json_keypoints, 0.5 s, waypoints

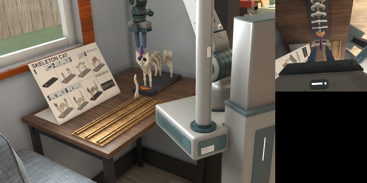R 556 108 1020, 0 0 -100, -86 -51 0, 28. Base. Camera -898 685 1430, 86 -32 -39, -37 -93 -7
{"arm": {"points": [556.4, 108.7, 1139.7, 576.8, 120.6, 1019.6, 535.2, 95.9, 1019.8]}, "base": [0.0, 0.0, 0.000]}

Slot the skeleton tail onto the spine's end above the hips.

{"arm": {"points": [512.8, 153.5, 1099.9, 532.6, 165.8, 979.7, 490.8, 141.4, 980.1]}, "base": [0.2, 0.0, 0.000]}
